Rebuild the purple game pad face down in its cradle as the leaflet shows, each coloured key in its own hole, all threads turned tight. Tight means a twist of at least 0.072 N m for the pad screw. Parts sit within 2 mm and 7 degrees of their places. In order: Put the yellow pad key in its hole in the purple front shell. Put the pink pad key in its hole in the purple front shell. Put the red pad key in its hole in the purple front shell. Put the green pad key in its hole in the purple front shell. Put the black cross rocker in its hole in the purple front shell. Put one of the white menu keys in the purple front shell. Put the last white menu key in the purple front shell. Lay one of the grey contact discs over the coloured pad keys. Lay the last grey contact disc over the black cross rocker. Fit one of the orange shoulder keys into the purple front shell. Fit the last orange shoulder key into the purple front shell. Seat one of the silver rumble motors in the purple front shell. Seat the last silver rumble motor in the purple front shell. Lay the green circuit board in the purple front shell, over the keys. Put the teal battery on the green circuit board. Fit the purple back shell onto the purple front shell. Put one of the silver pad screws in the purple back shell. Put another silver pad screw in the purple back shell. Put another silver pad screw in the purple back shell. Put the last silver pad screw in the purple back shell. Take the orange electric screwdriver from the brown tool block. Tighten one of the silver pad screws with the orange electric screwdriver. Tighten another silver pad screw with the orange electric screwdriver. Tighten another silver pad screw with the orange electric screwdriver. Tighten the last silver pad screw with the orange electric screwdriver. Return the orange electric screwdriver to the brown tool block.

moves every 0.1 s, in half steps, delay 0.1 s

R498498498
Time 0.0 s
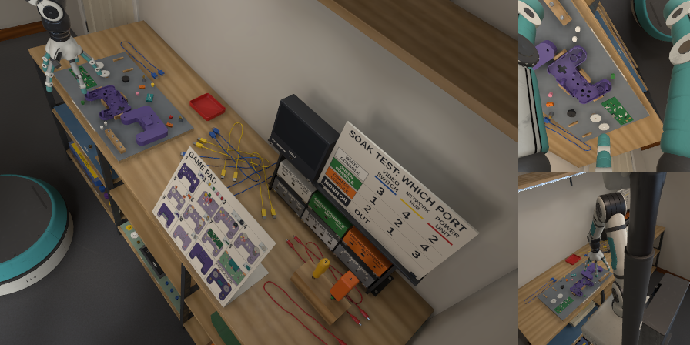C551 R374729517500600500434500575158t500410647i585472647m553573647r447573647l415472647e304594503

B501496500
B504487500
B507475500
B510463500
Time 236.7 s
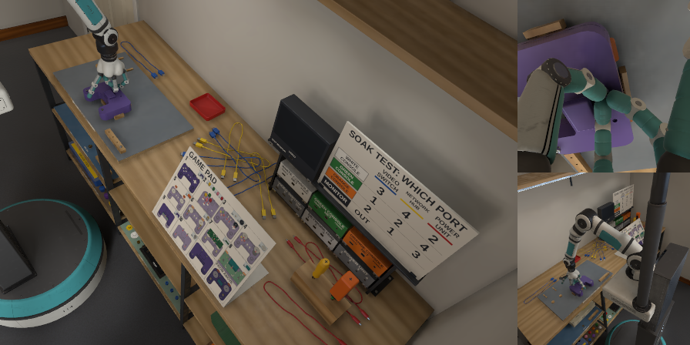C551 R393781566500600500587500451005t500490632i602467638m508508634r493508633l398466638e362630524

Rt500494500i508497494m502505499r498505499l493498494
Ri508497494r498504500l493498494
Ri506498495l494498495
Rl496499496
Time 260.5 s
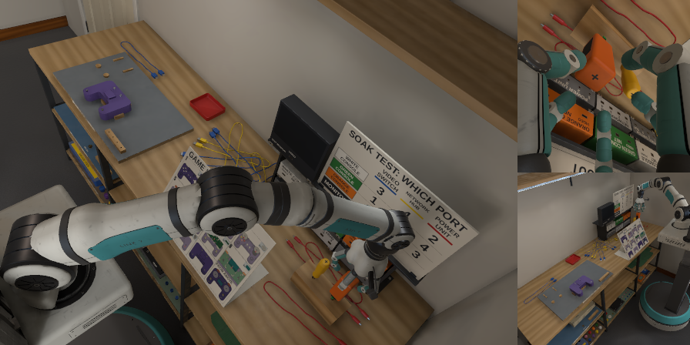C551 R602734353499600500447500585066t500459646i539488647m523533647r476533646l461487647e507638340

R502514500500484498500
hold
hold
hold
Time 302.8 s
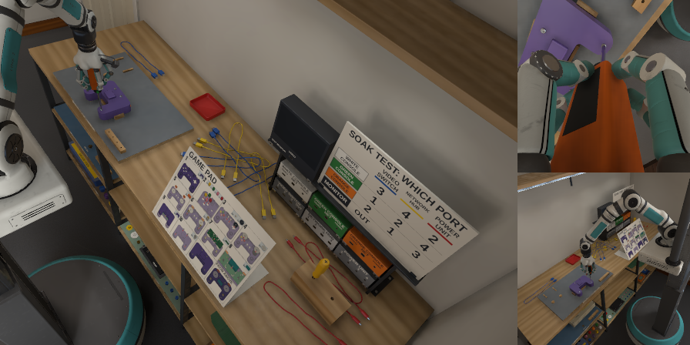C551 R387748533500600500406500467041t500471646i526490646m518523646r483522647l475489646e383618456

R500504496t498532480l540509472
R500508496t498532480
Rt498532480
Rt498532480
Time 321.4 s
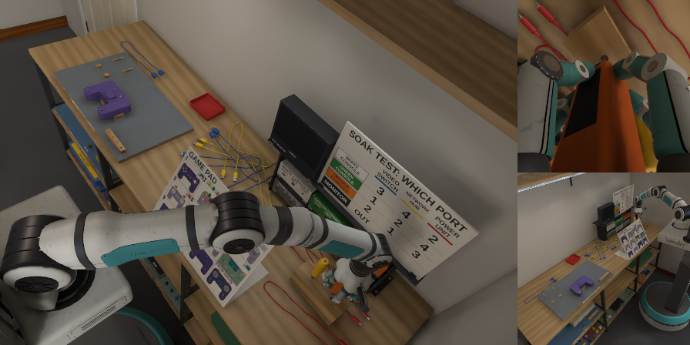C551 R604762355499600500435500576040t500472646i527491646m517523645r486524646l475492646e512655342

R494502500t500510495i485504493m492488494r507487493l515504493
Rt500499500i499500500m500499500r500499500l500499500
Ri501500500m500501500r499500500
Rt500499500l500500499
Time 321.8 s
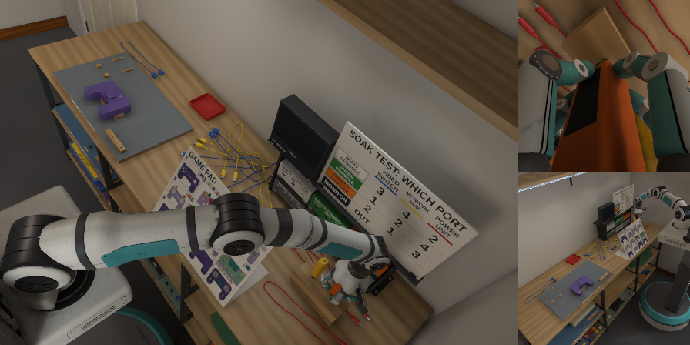C551 R604763355500600500435500576044t500470646i528490646m518524646r485525647l474491647e512656342

Rm500500499r500500499l500500499
Rt500499499i501500499m501501499r499501499l499500499
Rt500496500i504499500m503503500r496504500l495499500
Rt500495500i505499500m504505501r494504500l492498500
Rm503503501r495503500l494498500
Rt500499500i502500500r498501500l497499500
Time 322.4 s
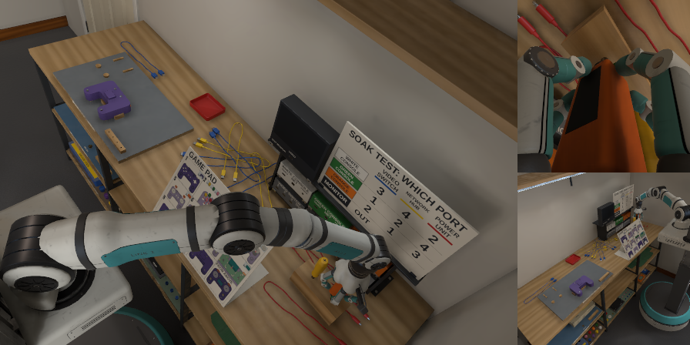C551 R604763355500600500435500576054t500465646i533489646m521529646r481529646l468489646e512656342

Rm500499500
hold
Rr500499500
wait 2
R498488500
R498474498
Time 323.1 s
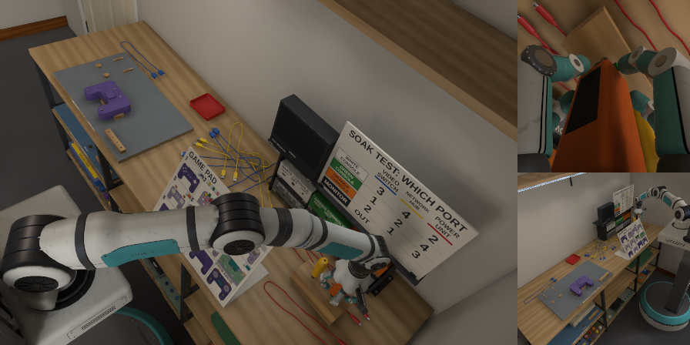C551 R604763355500600500435500576055t500465646i534489646m521528646r479529646l466489646e512656342

R498458498
R498446498
R500428498
R498416498
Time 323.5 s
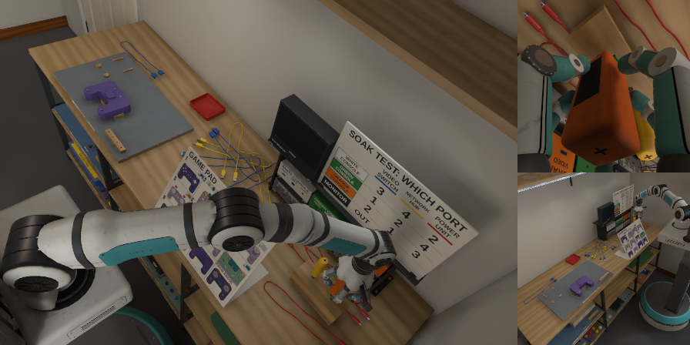C551 R604753355500600500435500576055t500465646i534489646m521528646r479529646l466489646e510649341

R496410496
R494408496
R468422494
R438442491
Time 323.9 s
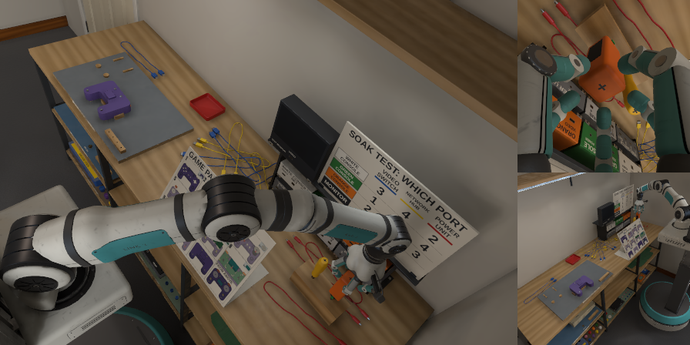C551 R603734354500600500435500576055t500465646i534489646m521528646r479529646l466489646e505635340

R424460489
R424478491
R438490493
R454494493
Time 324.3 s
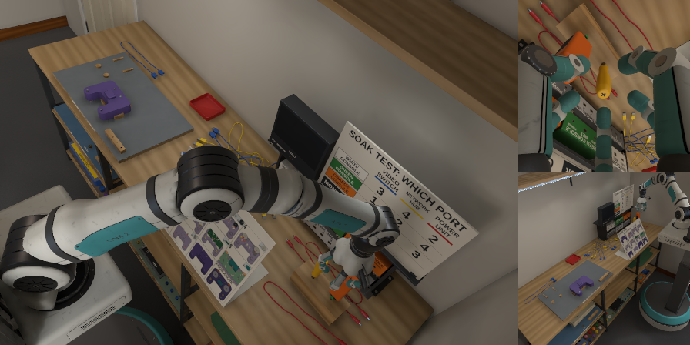C551 R587727352500600500435500576055t500465646i534489646m521528646r479529646l466489646e495619339

R472496496
hold
hold
hold
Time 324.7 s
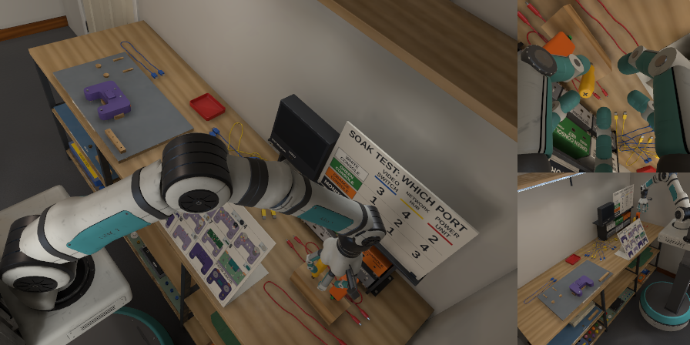C551 R583726351500600500435500576055t500465646i534489646m521528646r479529646l466489646e493616338

hold
hold
R498498498
hold
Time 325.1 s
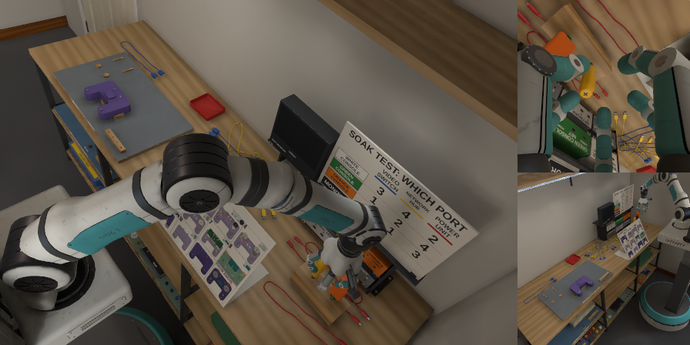C551 R583726351500600500435500576055t500465646i534489646m521528646r479529646l466489646e493616338

hold
hold
hold
hold
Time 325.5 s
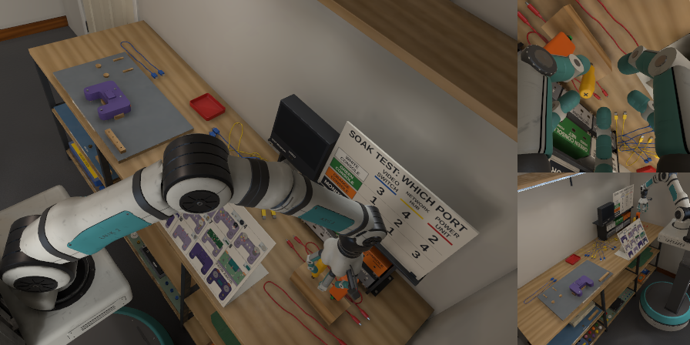C551 R583726351500600500435500576055t500465646i534489646m521528646r479529646l466489646e493616338

done
